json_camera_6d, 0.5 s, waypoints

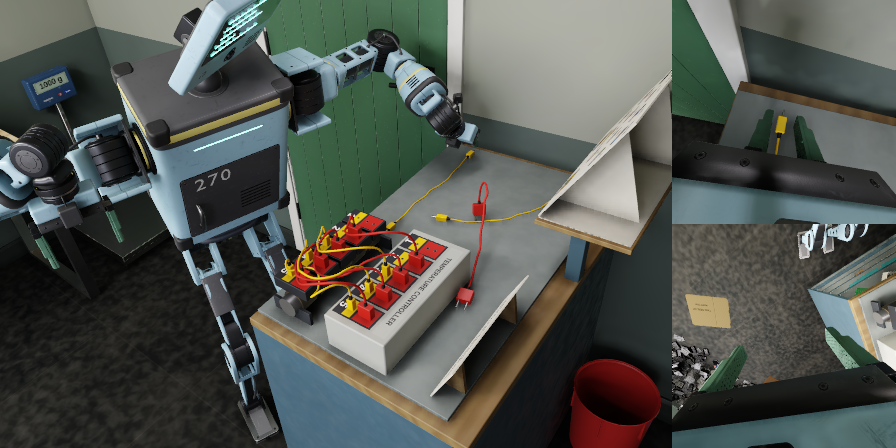R -464 44 1067, 11 79 60, 85 -39 36, 110. L 393 -244 1697, 52 19 83, 77 31 -55, 30. Base. Camera 936, -11 -79 -60
{"right": {"position": [-0.464, 0.044, 1.067], "rotation": [-0.520, -0.469, 0.714, 0.847, -0.392, 0.359], "gripper": 0.110}, "left": {"position": [0.393, -0.244, 1.697], "rotation": [0.364, -0.931, -0.015, 0.772, 0.311, -0.554], "gripper": 0.030}, "base": [0.000, 0.000, 0.000]}

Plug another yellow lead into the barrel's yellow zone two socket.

{"right": {"position": [-0.464, 0.044, 1.067], "rotation": [-0.520, -0.469, 0.713, 0.847, -0.392, 0.359], "gripper": 0.110}, "left": {"position": [0.398, -0.214, 1.720], "rotation": [0.369, -0.929, -0.020, 0.766, 0.317, -0.559], "gripper": 0.030}, "base": [0.000, 0.000, 0.000]}
